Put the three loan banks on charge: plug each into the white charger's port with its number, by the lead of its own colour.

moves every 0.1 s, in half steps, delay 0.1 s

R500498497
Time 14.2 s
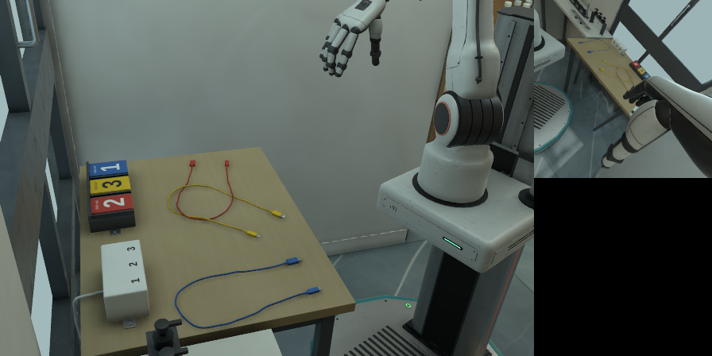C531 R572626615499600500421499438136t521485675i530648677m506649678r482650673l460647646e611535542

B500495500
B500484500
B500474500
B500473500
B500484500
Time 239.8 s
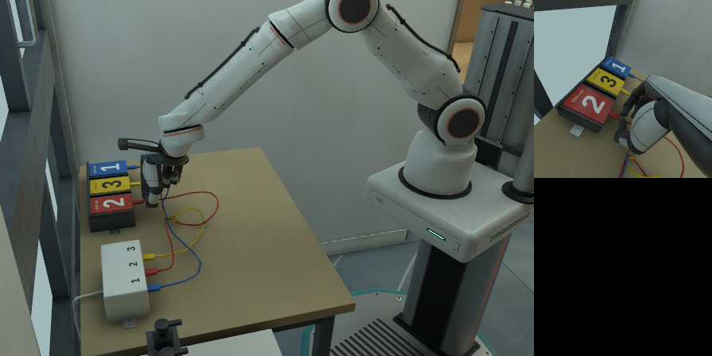C531 R437685516482598489470505595000t524551654i526582656m509562605r486559590l469556583e544558505

R525452508502502501500i499501500r500499502
R538438511502502504500r500499502
R551432514501502508500
R565430519500502516500r500499501
R574434521499500520500
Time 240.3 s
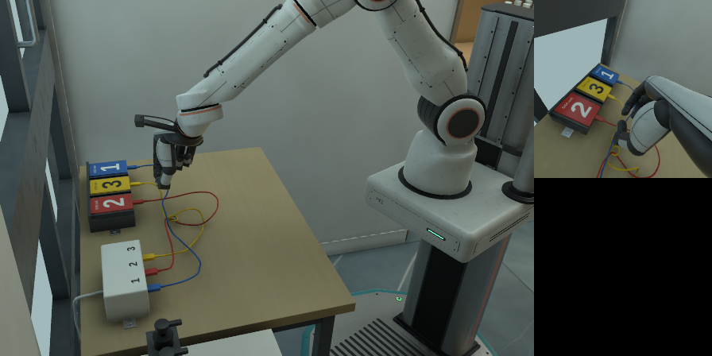C531 R446670520476597490471503596004t524548654i525585657m509562605r486558593l470556584e554547507

R578438522498500521500
R574444521496500520500
R564454517494500516500
R549466513495500512500
R535474511498500509500
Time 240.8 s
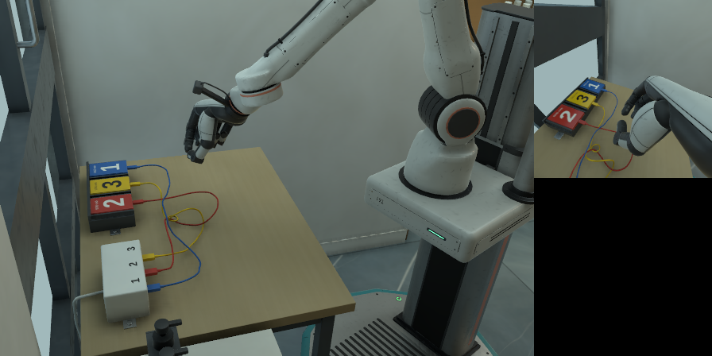C531 R464655525458590487471500596003t524548654i525585657m509562605r486557594l470556584e580533511

R520484507499500504500
R509492502
hold
R500500500
hold
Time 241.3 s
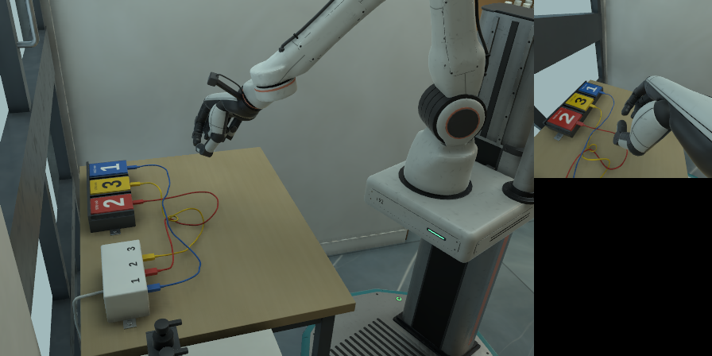C531 R467652526455588486471500596004t524548654i525585657m509562605r486557594l470556584e588530513

hold
hold
R502500501
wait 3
Rt500494500i499506500
Rt500489501i499511500
Rt500488502i499511500
Rt499493501
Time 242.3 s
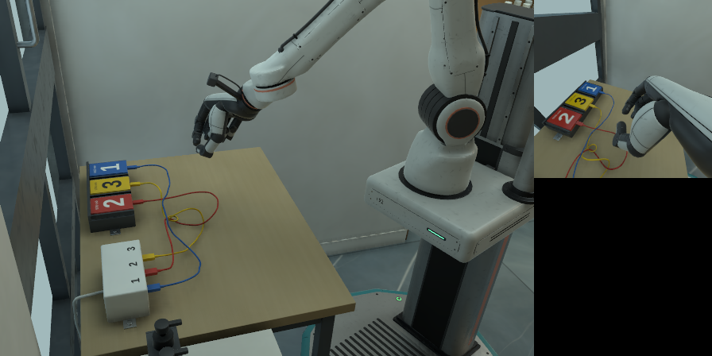C531 R467652526455588486471500596012t524543655i525591657m509562605r486557594l470556584e587530513

Rt499497499
hold
hold
hold
hold
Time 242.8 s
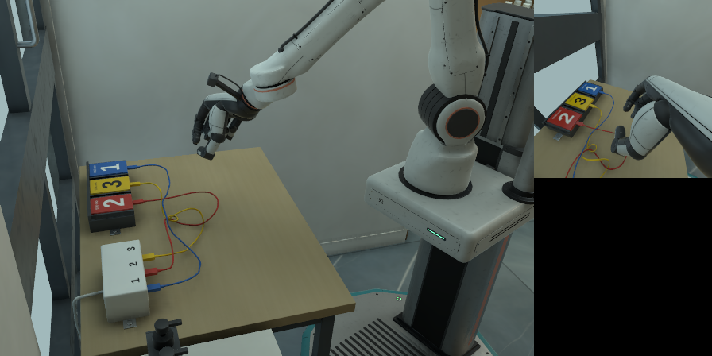C531 R467652526455588486471500596023t523535654i524597657m509562605r486557594l470556584e587530513

hold
hold
hold
hold
hold
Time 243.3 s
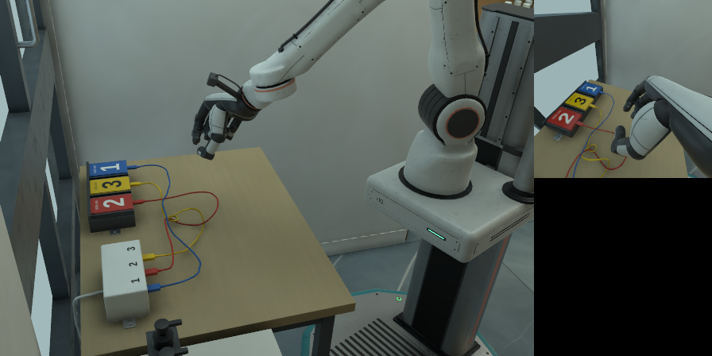C531 R467652526455588486471500596023t523535654i524597657m509562605r486557594l470556584e587530513

done
